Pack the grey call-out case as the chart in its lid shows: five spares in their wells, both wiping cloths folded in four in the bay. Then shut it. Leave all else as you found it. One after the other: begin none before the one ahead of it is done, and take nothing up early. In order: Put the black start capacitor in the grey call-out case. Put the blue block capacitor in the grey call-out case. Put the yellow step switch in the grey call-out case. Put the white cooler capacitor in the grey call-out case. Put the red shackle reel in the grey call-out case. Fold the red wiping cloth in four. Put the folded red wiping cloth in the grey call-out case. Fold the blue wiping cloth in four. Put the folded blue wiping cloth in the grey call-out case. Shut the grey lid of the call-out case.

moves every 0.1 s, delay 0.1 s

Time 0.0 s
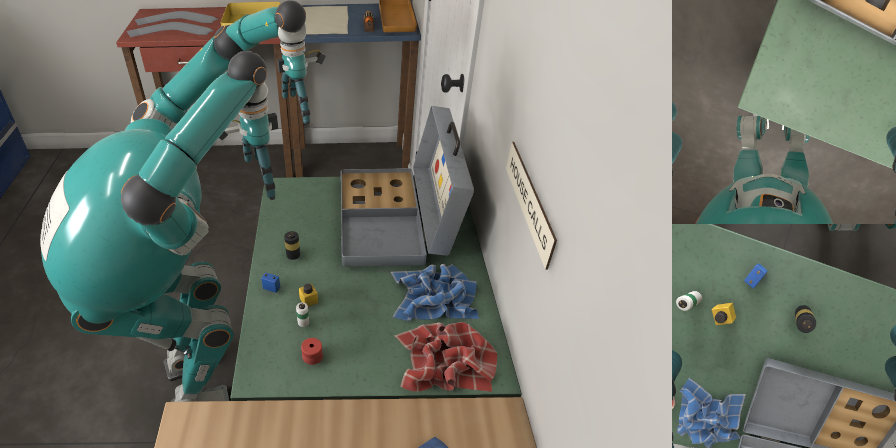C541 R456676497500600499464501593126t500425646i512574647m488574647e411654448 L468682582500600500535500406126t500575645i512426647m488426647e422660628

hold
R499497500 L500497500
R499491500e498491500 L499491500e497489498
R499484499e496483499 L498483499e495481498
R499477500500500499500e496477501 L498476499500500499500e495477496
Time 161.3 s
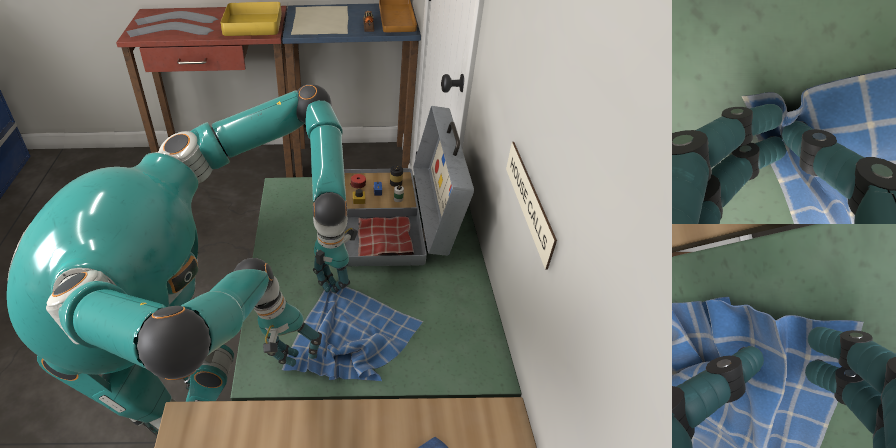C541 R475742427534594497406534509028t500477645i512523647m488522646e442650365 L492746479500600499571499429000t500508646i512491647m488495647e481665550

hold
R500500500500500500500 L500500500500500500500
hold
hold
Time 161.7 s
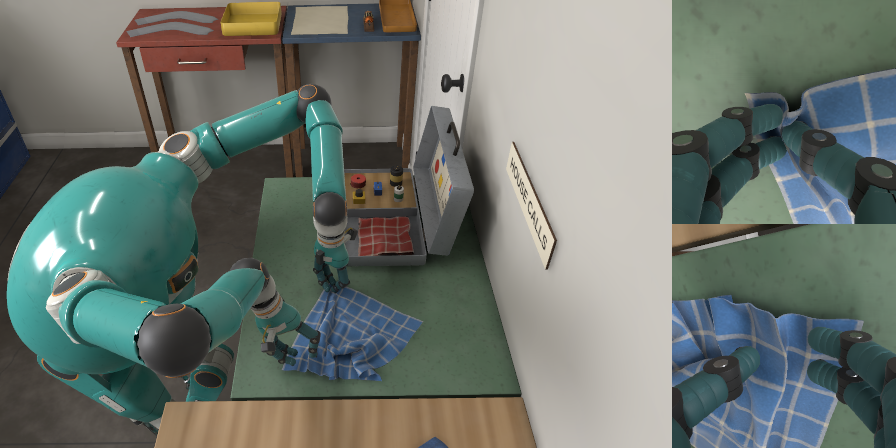C541 R475742428535593497407536509030t500476646i512523647m488522646e442649366 L492746479500600499571499429000t500507646i512492646m488495647e481665550

hold
hold
R496503502499504496500
R492505503499507492500
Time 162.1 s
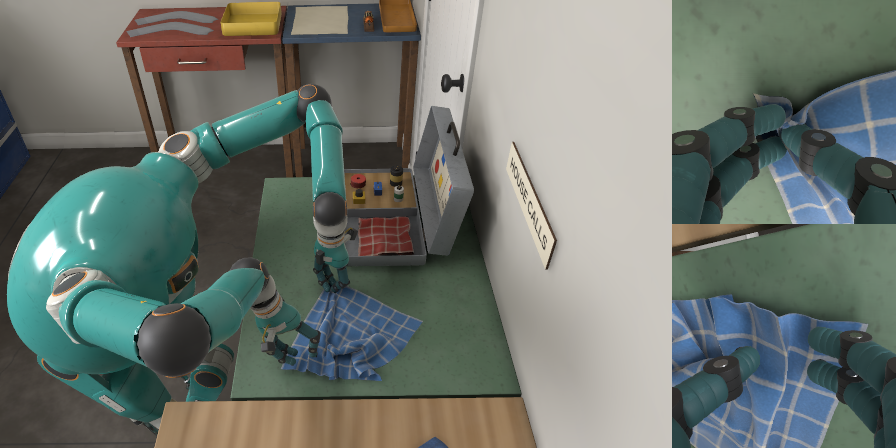C541 R474742428537593495408538511030t500476646i512523647m488522646e443650367 L492746479500600499571499429000t500507646i512493646m488495647e481665550

R491507504499507491500
R493507503499506493500
R496508502499503496500
R499509501
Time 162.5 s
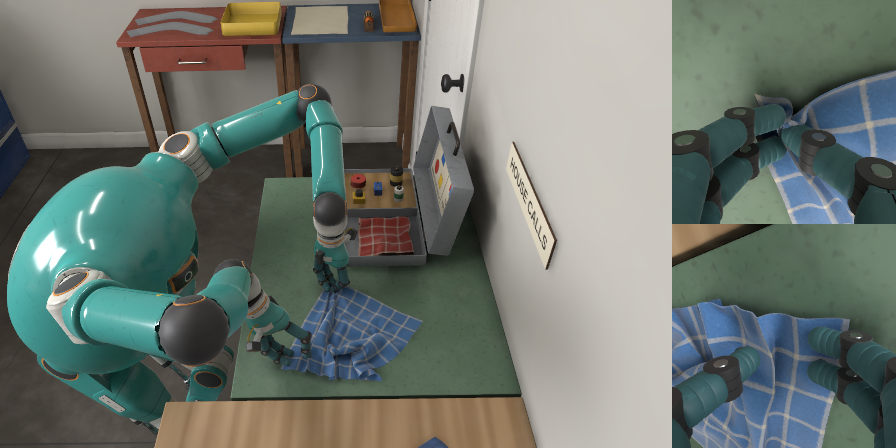C541 R471745429546588491413547517030t500476646i512523647m488522646e448652372 L492746479500600499571499429000t500507646i512493646m488495647e481665550

R500506500
hold
Rm500503501
Ri500503501
hold
R500502499i500504501m500504502
R498503501501500500500e500493506
R496504505501499500500m500505502e498467531
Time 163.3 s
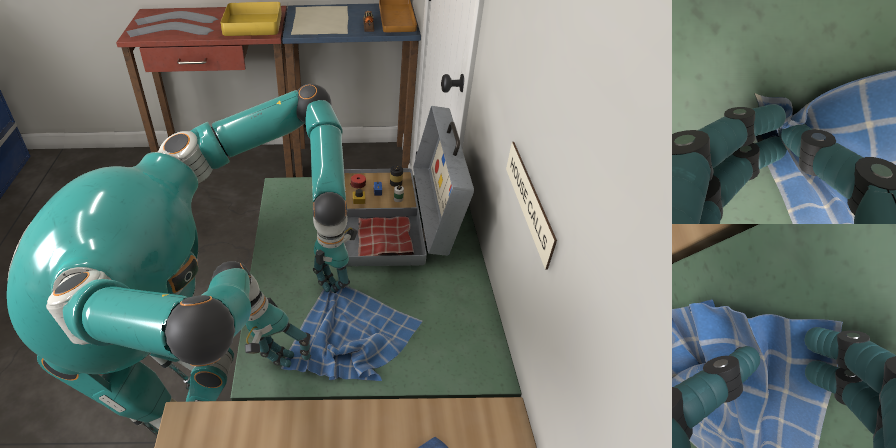C541 R471746429546588491413547517028t500476646i512521646m488521646e449652373 L492746479500600499571499429000t500507646i512493646m488495647e481665550

R497502502500500500500i500505502e491445552
R497501498500501503500i500507502m500508502e489460536
R496502497501501506500i500508502m500509502e493487506
R496503498502501510500e496502488
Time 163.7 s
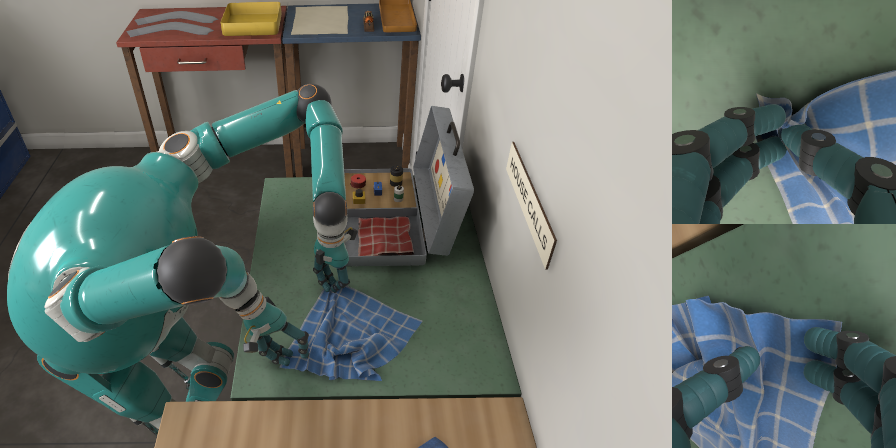C541 R469746430545589491413546517027t500476646i512521646m488520646e446637387 L492746480500600499571499429000t500507646i512493646m488495647e481665550

R496504499502500514500i500507502m500508502e497508481
R497505500502500516500i500507502m500508502e499512478
R498505500503500517500i500508502m500509502e500516478
R498506500504500517500e502519480
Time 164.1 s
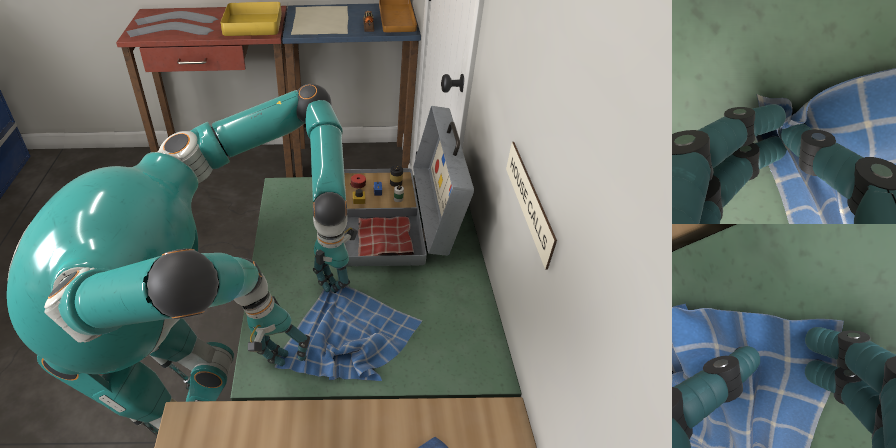C541 R468747430529596494406530519028t500476646i512521646m488521646e444639380 L492746479500600499571499429000t500507646i512493646m488495647e481665550

R499506500504500517500m500510502e504521482
R499505500503499515500i500508502e505522485
R499505500502499512500e505518490
R499505499502500507500m500508502e503510495
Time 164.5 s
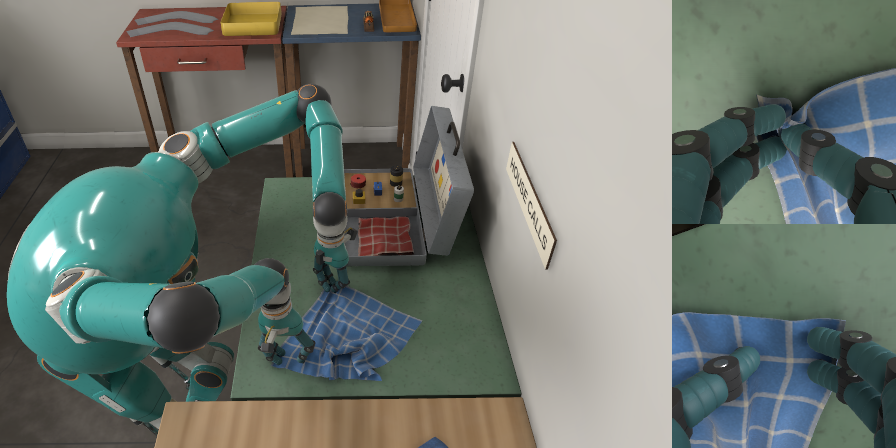C541 R468748430504600499402504520030t500476646i512523647m488524647e445648371 L492746479500600499571499429000t500507646i512493646m488495647e481665550

R499504499501500503500
hold
hold
Rt500505500i500498501m500499501
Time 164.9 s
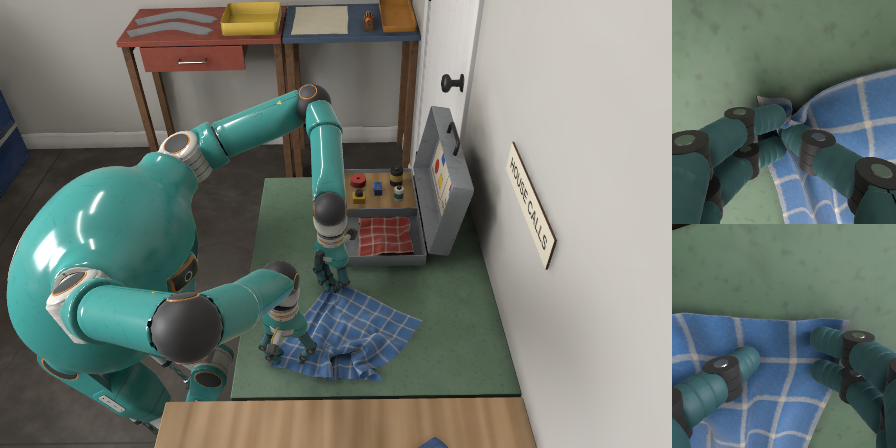C541 R468748430500600500402500520032t500476646i512524647m488525647e445649371 L492746479500600499571499429000t500507646i512493646m488495647e481665550

Ri500495500m500496500
R499503499t500505500i500494500m500495500
Rt500505500i500494500m500495500
Rt500505500i500494500m500495500
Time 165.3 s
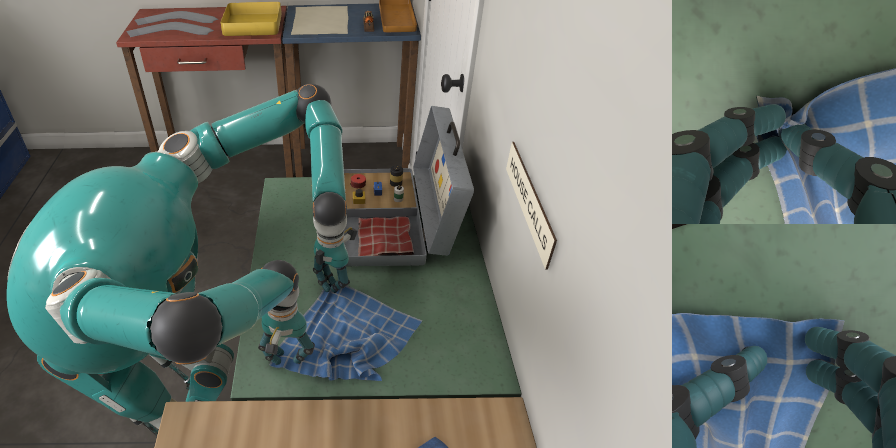C541 R467748430500600500402500520023t500481646i512520647m488521647e445649371 L492746479500600499571499429000t500507646i512493646m488495647e481665550

Rt500505500i500495500m500495500
Rt500505500i500495500m500495500
Rt500505500i500495500m500495500
Rt500505500i500495500m500495500
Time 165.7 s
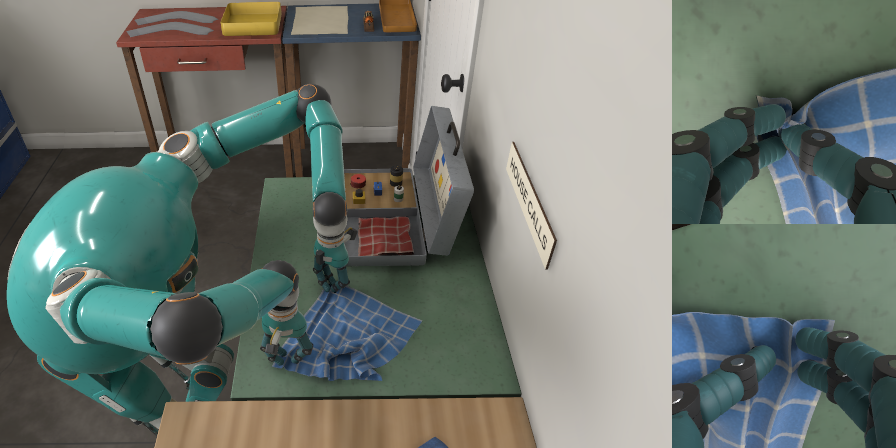C541 R468748430500600500402500520011t500487646i512515647m488515646e445649371 L492746479500600499571499429000t500507646i512493646m488495647e481665550

Rt500505500i500495500m500496500
Rt500505500i500495500m500496500
Rt500505500i500495500m500496500
Rt500505500i500495500m500496500
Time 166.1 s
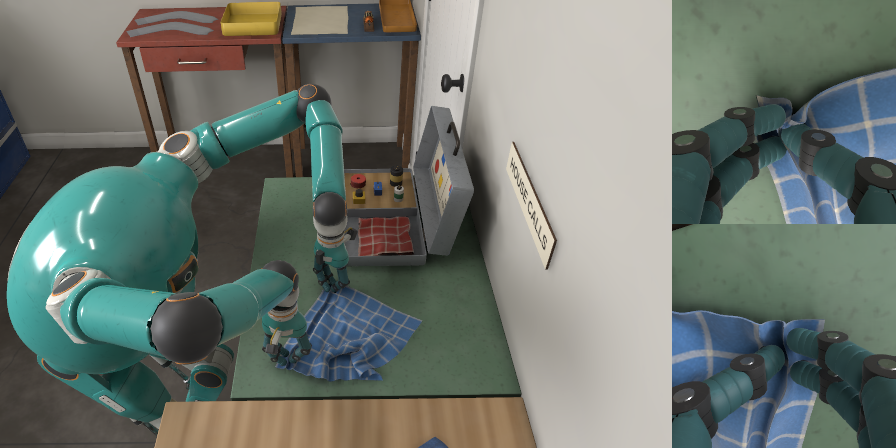C541 R468748430500600500402500520001t500492646i512509647m488511646e445649371 L492746479500600499571499429000t500507646i512493646m488495647e481665550

Rt500501500i500495500m500495500
Ri500494500m500495500
Ri500494499m500495500
Ri500499499m500494499
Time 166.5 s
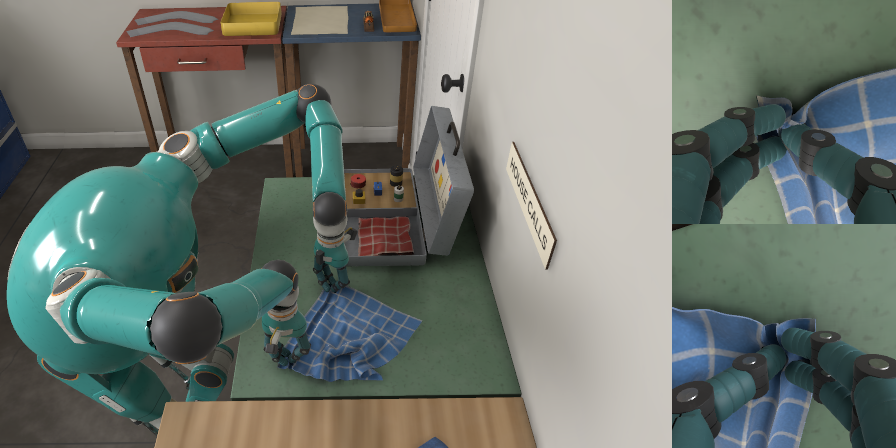C541 R468748430500600500402500520000t500492646i512506647m488507647e445649371 L492746479500600499571499429000t500507646i512493646m488495647e481665550

Rm500494499
Rt500504498i500497499m500498499
Rt500507497i500494498m500496498
Rt500510496i500492497m500493497
Rt500510496i500492497
hold
hold
Rm500493497
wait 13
R500489499 L501488500
R502475499 L502474500
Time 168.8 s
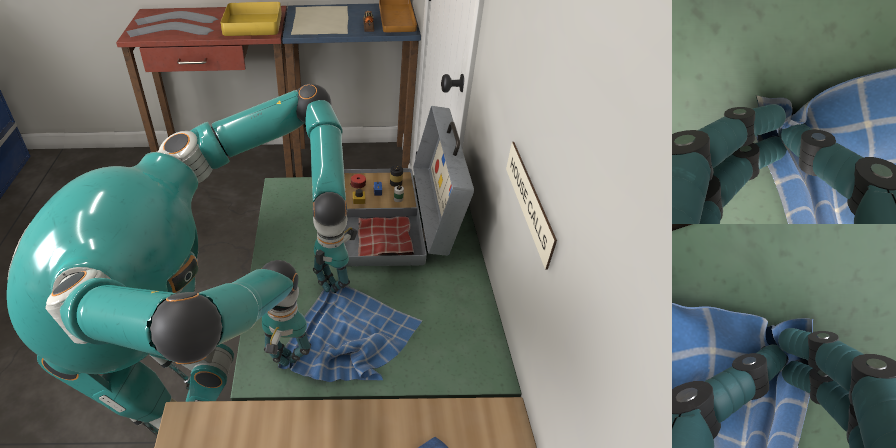C541 R468748430500600500402500520000t500493646i512505647m488506647e445649371 L492746479500600499571499429000t500507646i512493646m488495647e481665550

R509466498500499500500 L504468499500497500500
R517465497500498500500 L506469498500493500500
R525465495500497501500 L511469497500488500500
R530465493500496501500 L514467496500484500500
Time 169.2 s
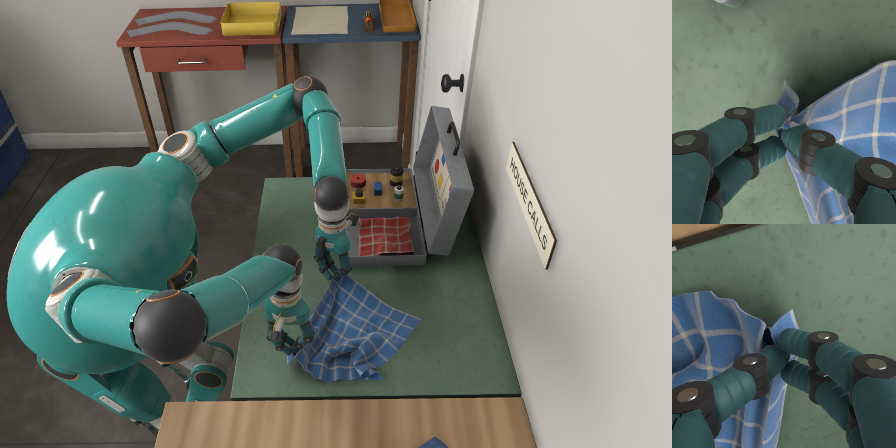C541 R472735429500600500402500519000t500493646i512505647m488505646e441645368 L493733479500600499574499433000t500507646i512493646m488495647e479660551

R531465492500495500500e497493503 L515467496500483500500e496484492
R531465493500495500500e499493506 L515467495500483500500
R532466493500496500500e503496508 L516467495501483500500
R534468492500496500500e505498509 L518467495501483500500
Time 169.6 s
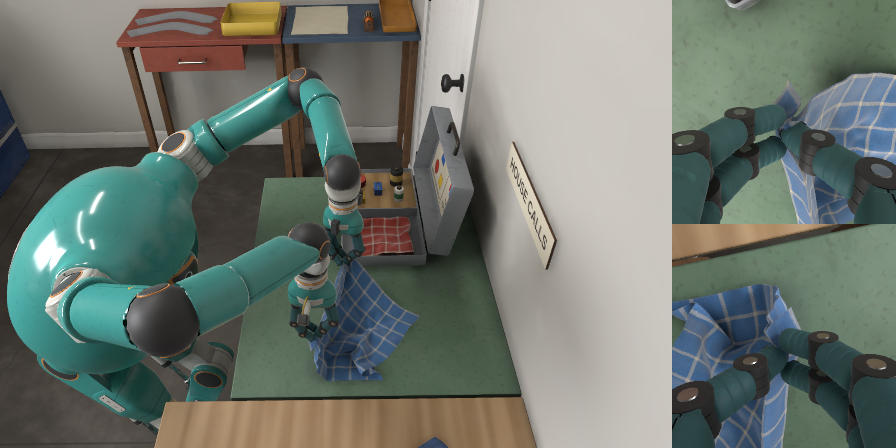C541 R485720425500600500401500512000t500493646i512505647m488505646e439642369 L499719477501600499588499453000t500507646i512493646m488495647e477653549

R536469492500496500500e508498513 L520465494500481500500
R536470491500496500500 L521463494500480500500
R536470491500496500500 L520462494500479500500
R532474492500496499500 L514468494500481500500
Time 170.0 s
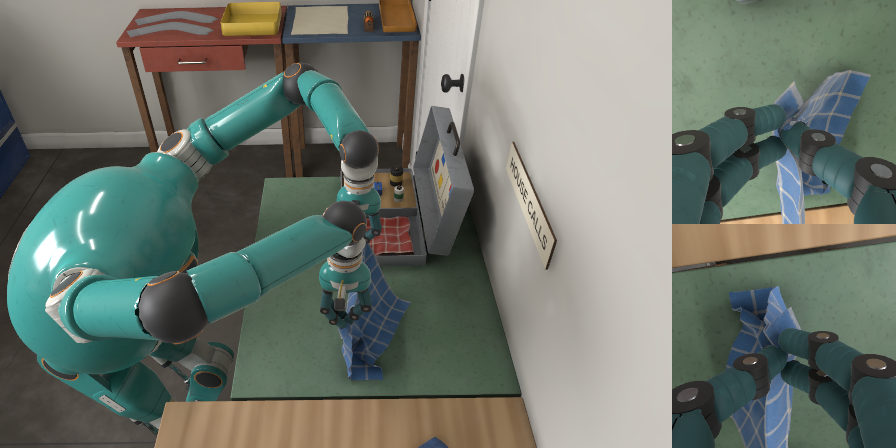C541 R503704421499600500400499505000t500493646i512505647m488505646e444642376 L509701474500600499599500484000t500507646i512493646m488495647e476647541

R512486494500497499500 L493487496500488500500
R489499496500498499500 L472506499
R472509497 L462515500
R464515498 L462516500e494496513
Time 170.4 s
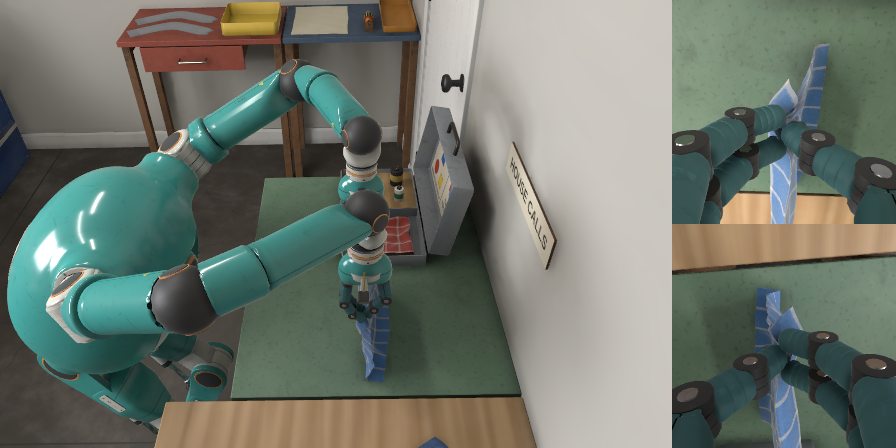C541 R506700418500600500400500501000t500493646i512505647m488505646e444642376 L505697473500600499600500498000t500507646i512493646m488495647e474645541

R462519499499500500500e481496479 L463519500
R462521500e483497482 L463522500
R464524500 L466525500
R466529499 L468528500
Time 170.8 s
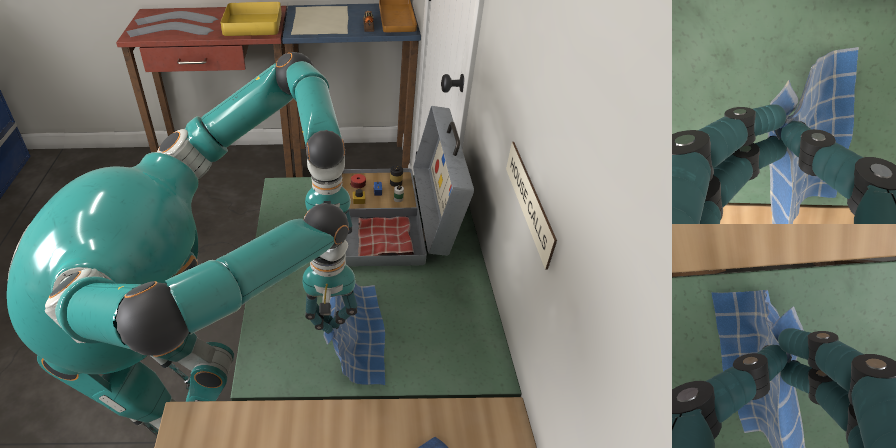C541 R490707418501600500400501501000t500493646i512505647m488505646e436640367 L489705473501600499600499498000t500507646i512493646m488495647e472643546

R468531499 L469530500
R469532499 L469531500
R470532499 L469530500
R469532499e495505492 L468530500
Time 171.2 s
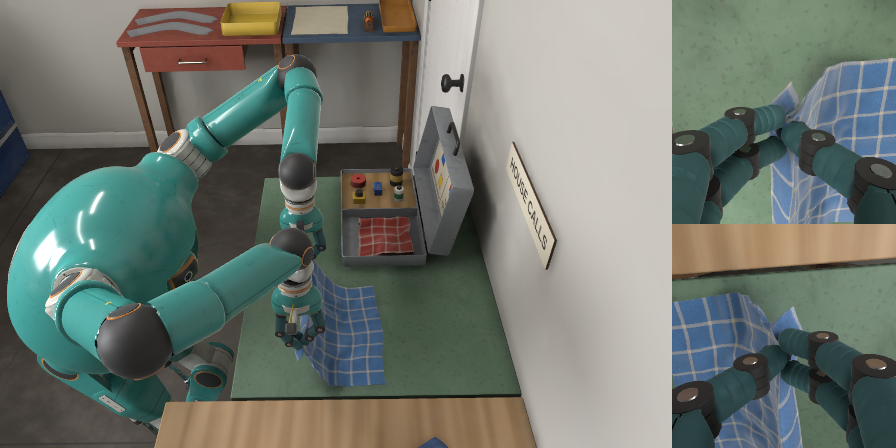C541 R476720418501600500400501501000t500493646i512505647m488505646e432643360 L475718473501600499600499498000t500507646i512493646m488495647e473645547

R469532499 L468531500
R470531500 L470530500e506504487
R474531500 L475529500e506504486
R479530499 L481528500
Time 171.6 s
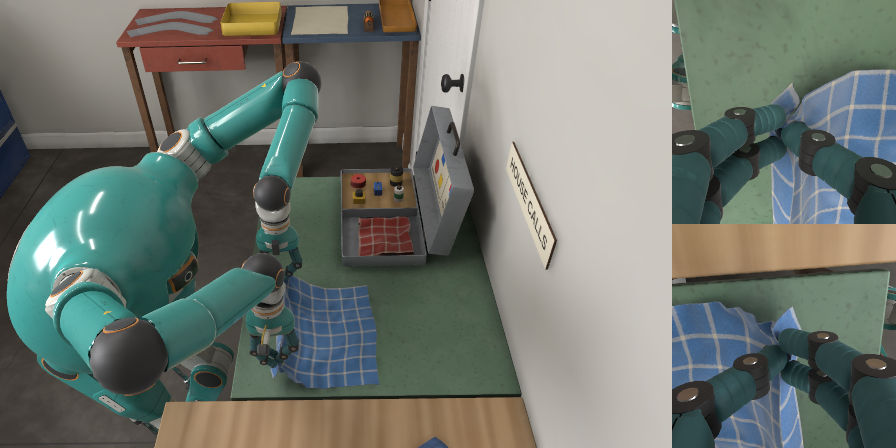C541 R460736418500600500400500501000t500493646i512505647m488505646e431647356 L460733473501600499600499498000t500507646i512493646m488495647e476648541

R491526499 L492525500
R501521500 L501520500
R504512500 L503511501
hold
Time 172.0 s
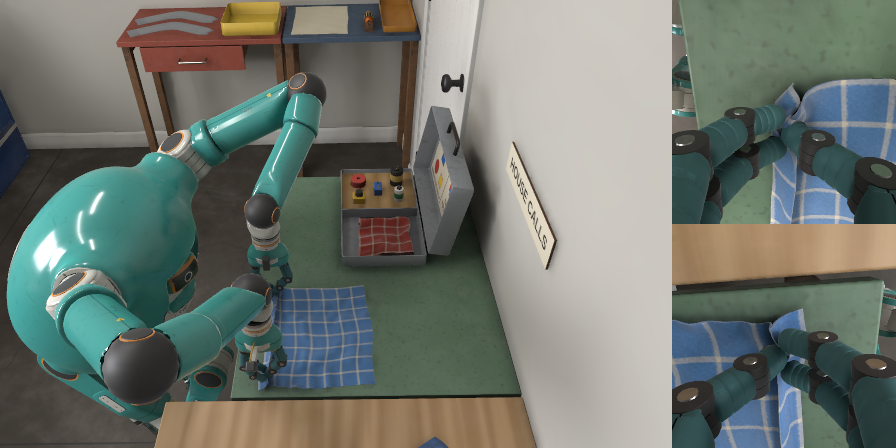C541 R457746418500600500400500501000t500493646i512505647m488505646e434651357 L458743473501600499600499498000t500507646i512493646m488495647e479652537

L500500500
R500500500
hold
Rt500509496 Lt500491496
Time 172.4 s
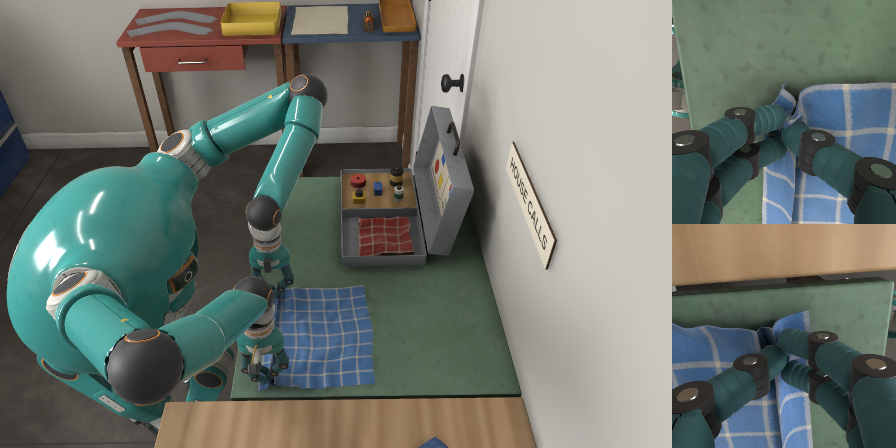C541 R457746418500600501400500501000t500493646i512505647m488505646e434651357 L458743473501600499600499498000t500507646i512493646m488495647e479652537

Rt500502498i500499499m500500499 Lt500498498i500499499m500501498
R500499500t500490499i500511500m500511500 Lt500510499i500490500m500489499
Rt500482500i500519500m500519500 Lt500518500i500483501m500481500
Rt500482500i500519500m500518500 Lt500518501i500484501m500482501
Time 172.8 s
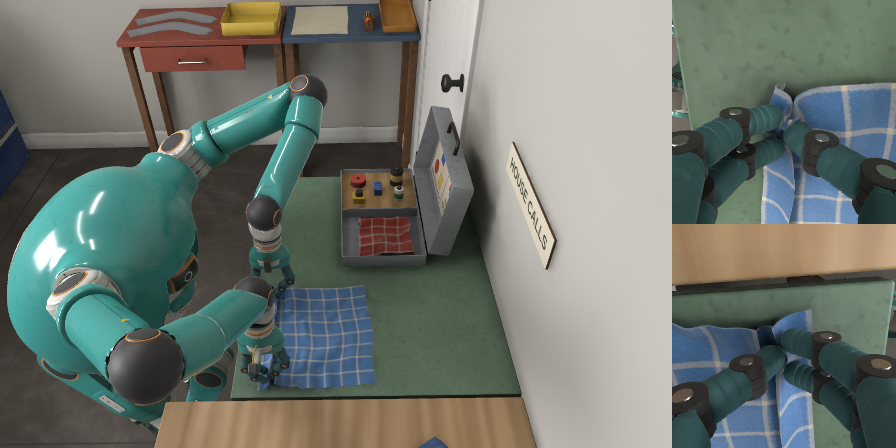C541 R457746418500600500400500501011t500485645i512513647m488513646e434651357 L458743473501600499600499498012t500515645i512485646m488487646e479652537

Rm500512500
Li500496500m500495500
Ri500502500
hold
L500499500
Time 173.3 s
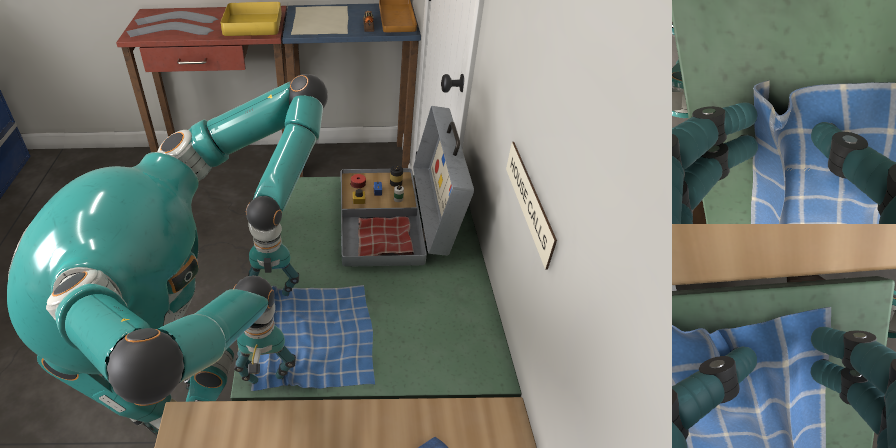C541 R457746419500600500400500501034t500474645i512525647m488525646e434651357 L458743473501600499600499498034t500526646i512475647m488475647e479652537

hold
R500499500
R500498500 L500498500
R500491500 L501491500
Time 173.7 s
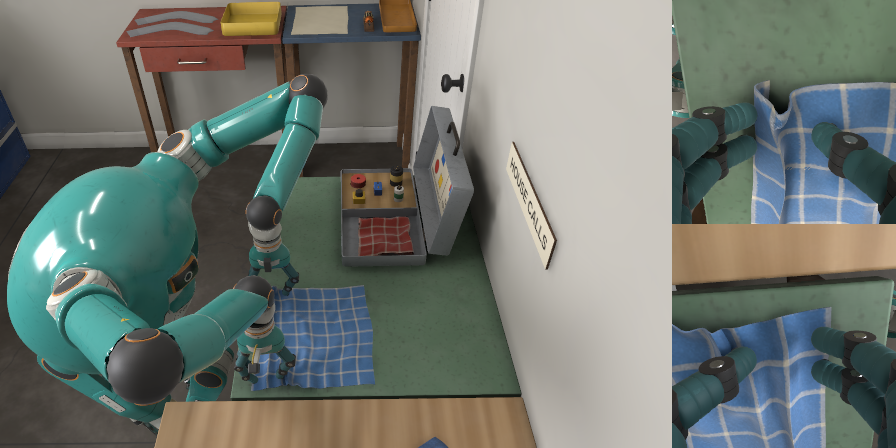C541 R457746418500600500400500501034t500474645i512525647m488525646e434651357 L458743473501600499600499498034t500526646i512475647m488475647e479652538

R501482500 L502483500
R508474499e491489501 L509475501
R517470497 L518471503
R527466496 L528468506500499501500
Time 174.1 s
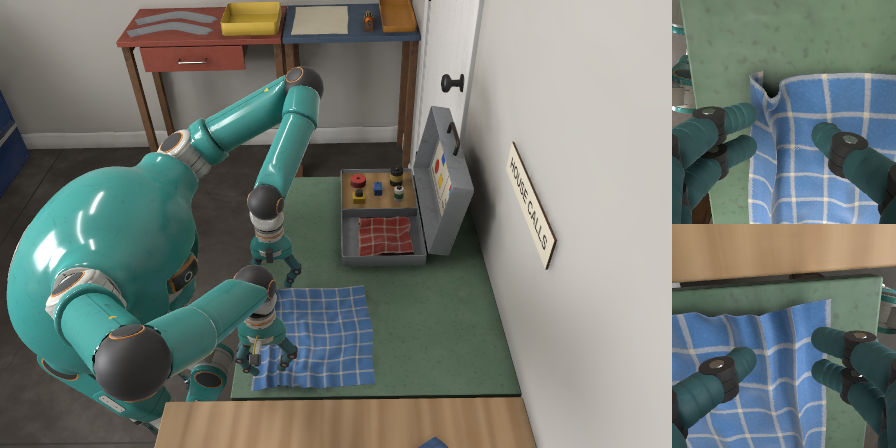C541 R460737418500600500400500501034t500474645i512525647m488525646e431648356 L460734474501600499600499498034t500526646i512475647m488475647e477649541

R534463495 L536465506
R537462495 L539464507e490492515
R535464495 L537466507501500500500
R521478497 L522479504
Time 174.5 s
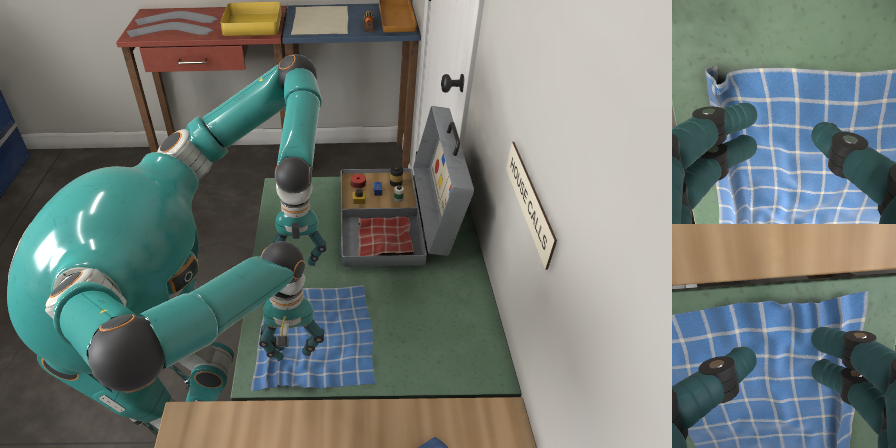C541 R477719415500600500400500501034t500474645i512525647m488525646e430644358 L477717477499600499600501499034t500526646i512475647m488475647e472645551

R507492499 L508493501
hold
hold
hold
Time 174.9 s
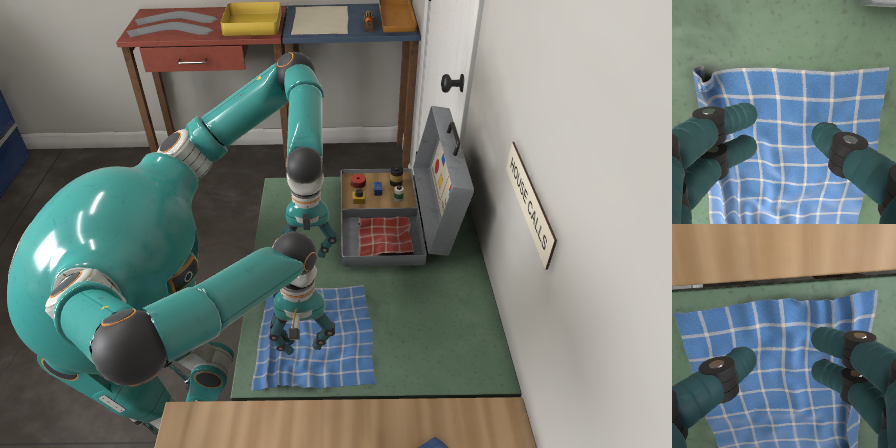C541 R478717415500600500400500501034t500474645i512525647m488525646e431644359 L479715477499600500600501499034t500526646i512475647m488475647e472645551

hold
R501522504499499500500e508502505 L497521496500498500500
R500543509499498500500e517509508 L493543493500497500500
R500553510500497500500e521515509 L493552492500496500500
R500549509500497500500 L493548493500497500500
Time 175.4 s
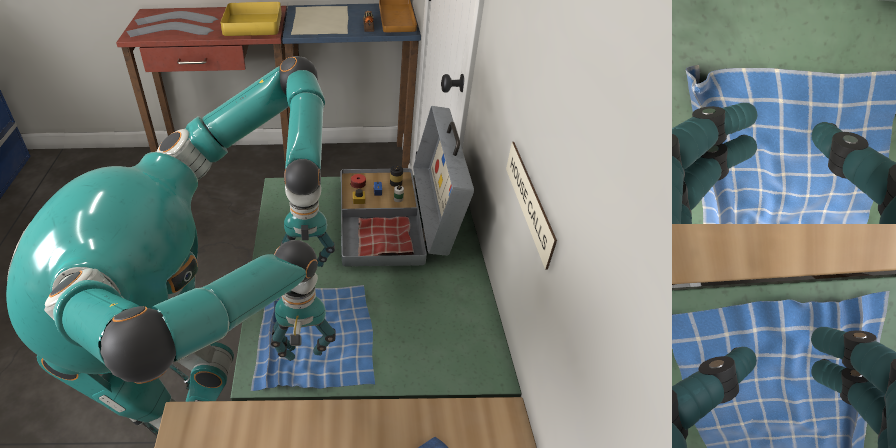C541 R478727417500600499400500499034t500474645i512525647m488525646e435645361 L478725476500600500600500501034t500526646i512475647m488475647e474648548

R499541507500498500500 L494540496500498500500
R499532504 L497531498
R500522501 L499521499
R500514500 L500514500
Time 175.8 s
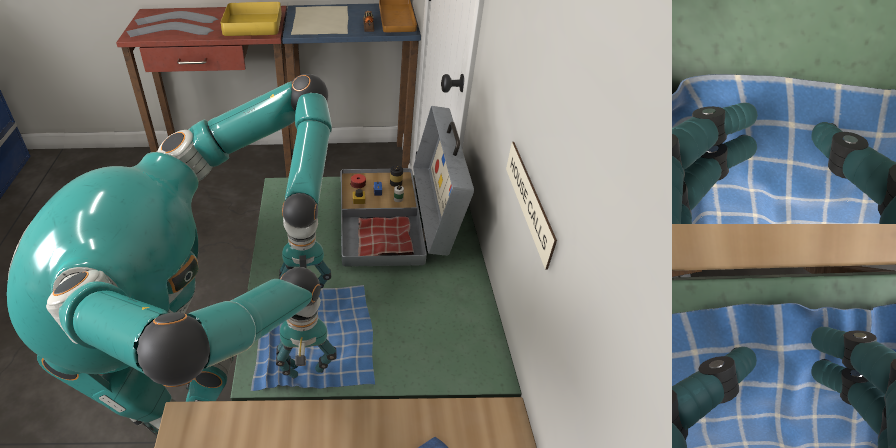C541 R478745420500600499400500496034t500474645i512525647m488525646e442652364 L476743474499600500600500505034t500526646i512475647m488475647e480656542

R500507500 L500508501
R500502500500499500500
L500502500500500500500
Rm500500501
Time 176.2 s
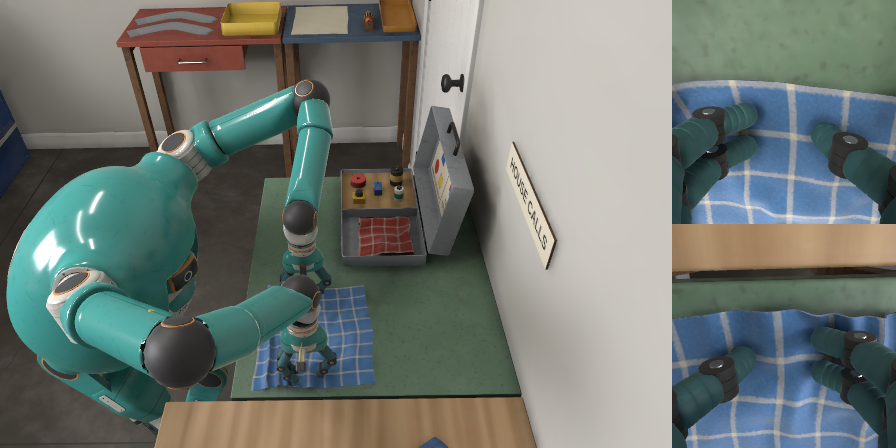C541 R478748420500600499400500496034t500474645i512525646m488525646e443654364 L476746473500600500600500505034t500526646i512475647m488475647e480657541

Rt500504501i500497501m500497501 Lt500495500i500504500m500505500
Rt500504500i500496500 Li500505500
Rt500505500i500495500m500496500 Lt500494500i500505500m500505500
Rt500506500i500495500m500495500 Lt500494500i500505500m500505500
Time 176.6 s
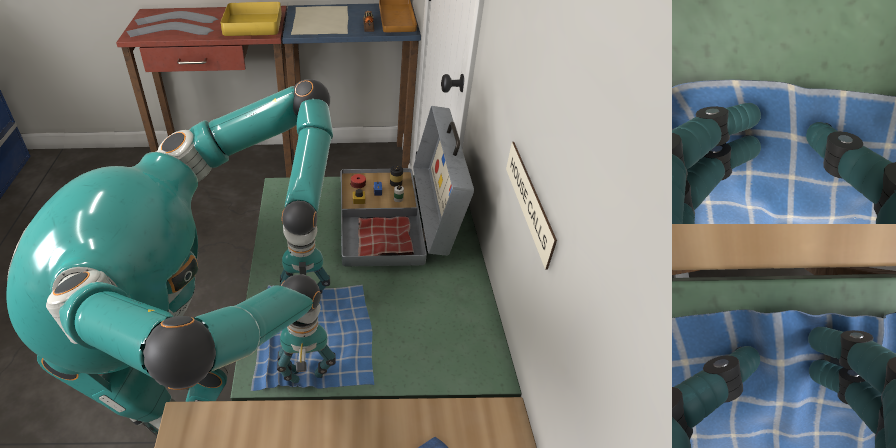C541 R478748420500600499400500495029t500477646i512523647m488523647e443654364 L476746473500600500600500505027t500522646i512478647m488478647e480657541

Ri500495500m500495500 Lt500494500i500505500m500505500
Rt500505500i500495500m500495500 Lt500494500i500505500m500505500
Rt500505500i500495500m500495500 Lt500494500i500505500m500505500
Rt500505500i500495500m500495500 Lt500494500i500505500m500505500
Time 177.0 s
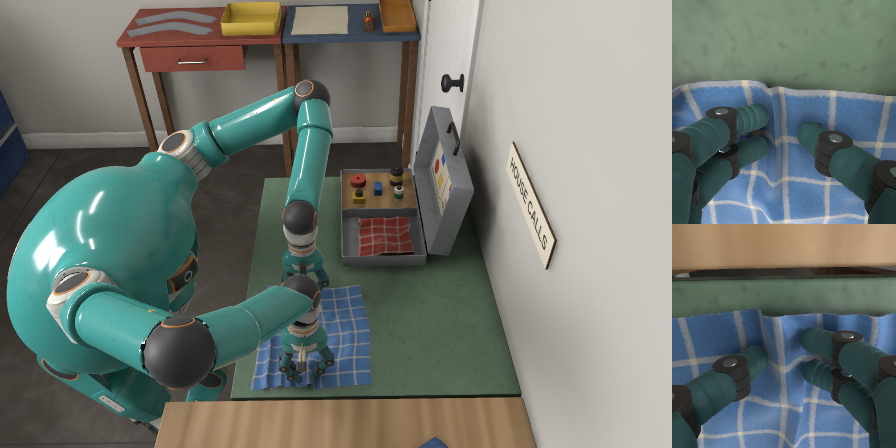C541 R478748420500600499400500495017t500483646i512517647m488518646e443654364 L476746473500600500600500505015t500516646i512484647m488484647e481657541

Rt500505500i500495500m500495500 Lt500494500i500505500m500505500
Rt500505500i500495500m500495500 Lt500494500i500505500m500505500
Rt500505500i500495500m500495500 L499502501t500494499i500505500m500505500
Rt500505500i500495500m500495500 Lt500494499i500505500m500505500
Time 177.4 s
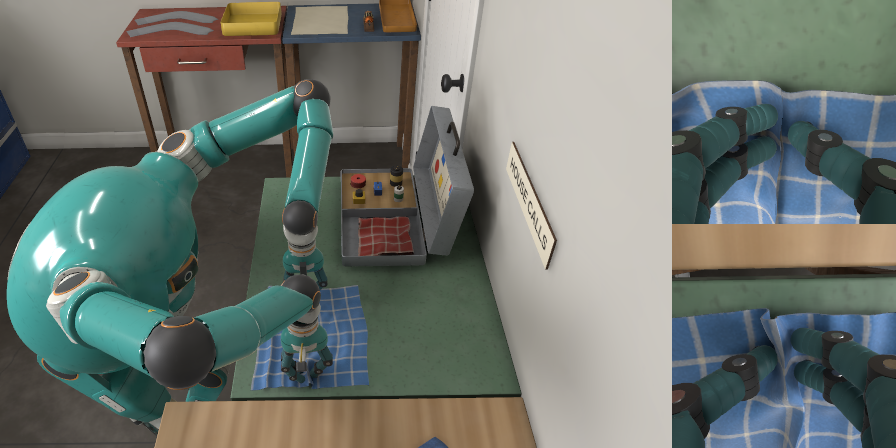C541 R478748420500600499400500495008t500488646i512512647m488513646e443654364 L476746473500600500600500505005t500511646i512489647m488488647e480657541

Rt500505500i500495500m500495500 Lt500494500i500505500m500506500
Rt500505500i500495500m500495500 Lt500495500i500505500m500506500
Rt500505500i500495500m500495500 Lt500499500i500506500m500506500
Rt500501500i500494500m500495500 Li500507499m500502499
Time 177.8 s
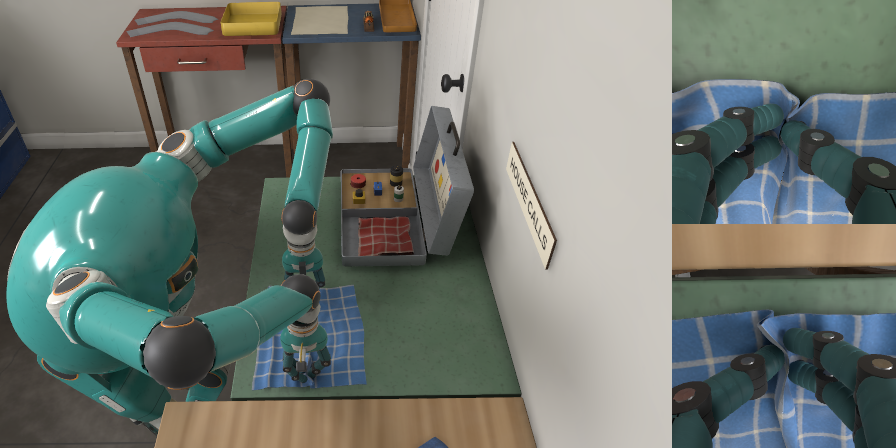C541 R478748420500600499400500495000t500492646i512508647m488509647e443654364 L476746473500600500600500505000t500507647i512492648m488491648e480657542

Ri500493499m500494499 Li500508499
Rt500505498i500496498m500496498 Lt500494498i500504498m500505498
Rt500510496i500495497m500495497 Lt500491496i500505497m500508497
Rt500513494i500493496m500493496 Lt500488495i500507496m500509497
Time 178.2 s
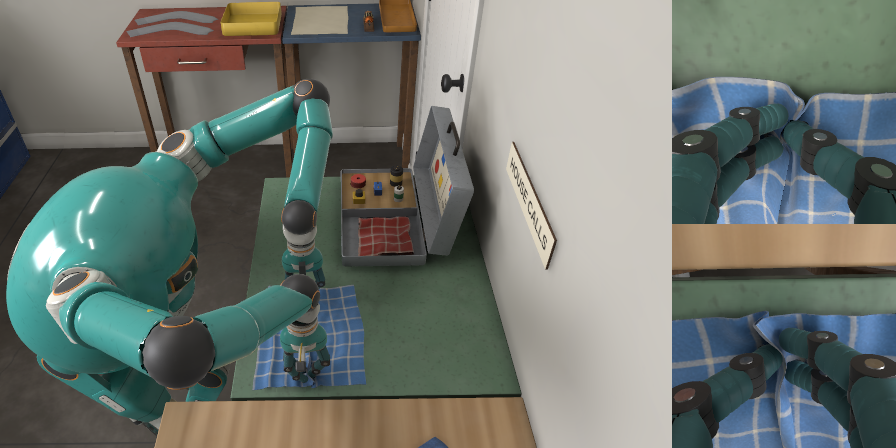C541 R478748420500600499400500495000t500491647i512506647m488507647e443654364 L476746473500600500600500505000t500508647i512494647m488494647e480657541

Rt500512495
Rm500492497 Lm500508497
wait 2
R500488499 L501488500
R499473500e490486498 L500474500
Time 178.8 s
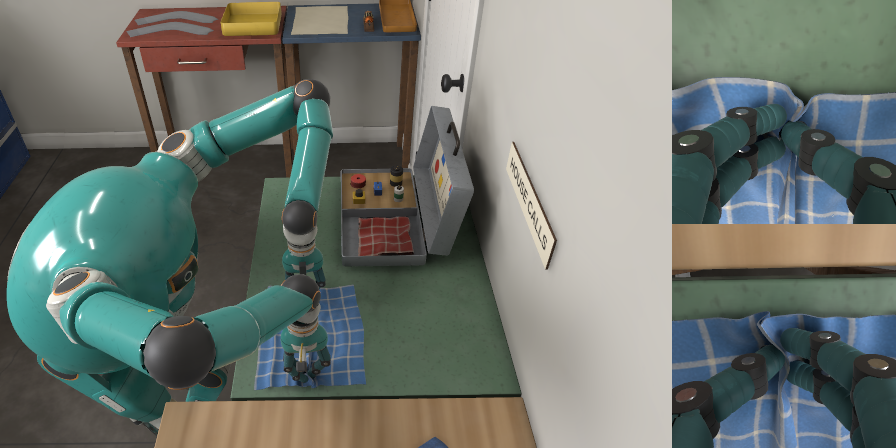C541 R478748420500600499400500495000t500492646i512506647m488508647e443654364 L476746473500600500600500505000t500507646i512493647m488494647e480657541

R495464500500501500500e485481496 L497465500
R489463500 L492463500500501500500
R483463499500502500500 L486461499500502500500e487476504
R477464498 L481461499501502500500e487477502
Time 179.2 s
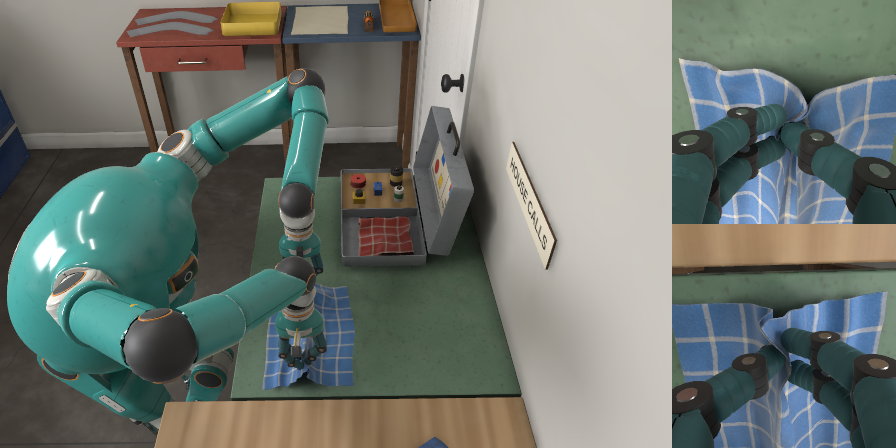C541 R476734420500600499400500496000t500492646i512506647m488508647e438647362 L474732473500600500600500504000t500507646i512493647m488494647e477651544

R474462498500502501500e478493485 L479461499501503500500e487480503
R476465498500503501500e482501485 L481464499500503501500e489483503
R491476498500503502500e493503492 L495476499500502502500
R507490499500501503500e505504501 L511491499500501503500
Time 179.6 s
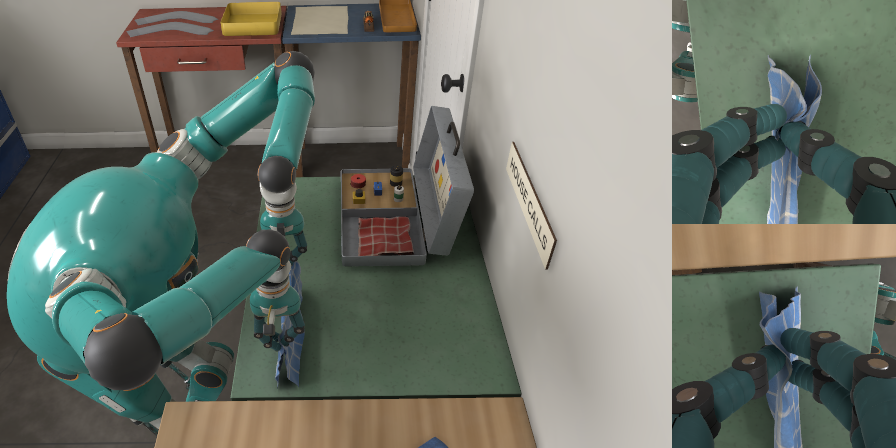C541 R465717419500600500400500500000t500492646i512506647m488508647e428644356 L465714473500600500600500500000t500507646i512493647m488494647e471641546

R523503500500500504500 L525505500500500504500
R533510500500500505500 L533512501500500505500
R536513500500500505500 L536515501500500505500
R535515500500500505500 L535515501500500505500
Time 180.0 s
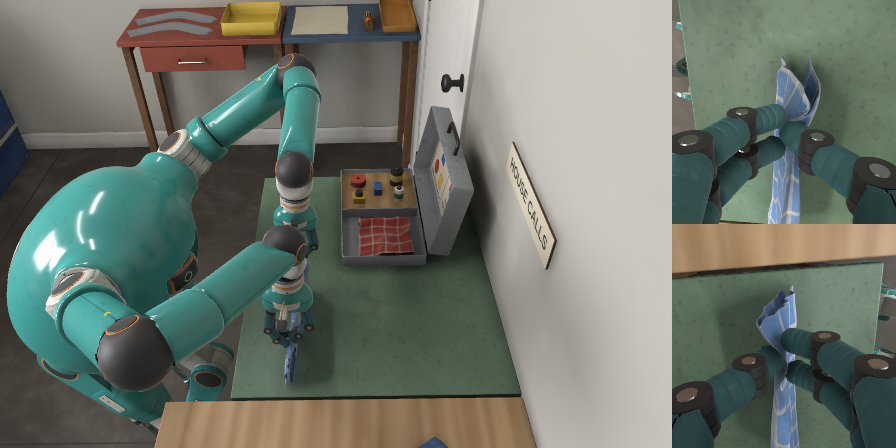C541 R476718419493600500400493501000t500492646i512506647m488508647e436648361 L476716473493600500600507499000t500507646i512493647m488494647e475647546

R533519500500500507500 L533519500500500506500
R532523500500500508500 L532524500500500508500
R531526500500500509500 L530527501500500510500
R529528500500500511500 L528529501500500511500
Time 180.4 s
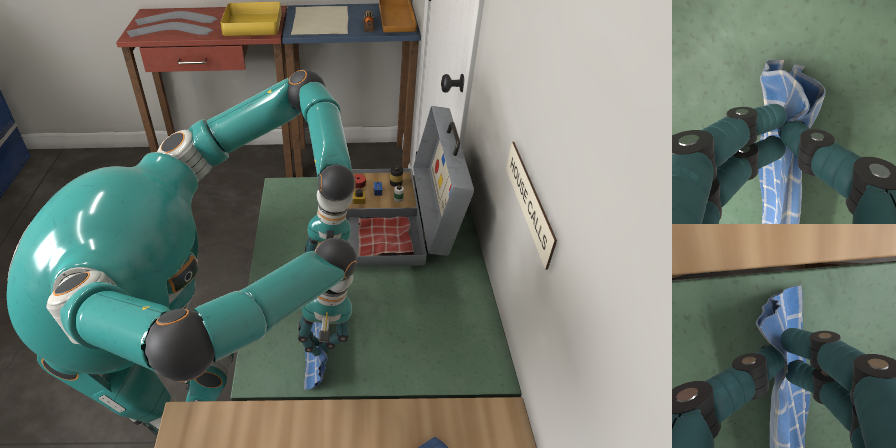C541 R488726419484599500401484501000t500492646i512506647m488508647e445653367 L489724473484599500599516499000t500507646i512493647m488494647e479654544

R528529500500500511500 L527530501500500511500
R528530500500501511500e526527534 L528530500500500510500
R528528500500501510500e525528539 L527528500500500510500
R527526500500500509500 L525527501500500510500
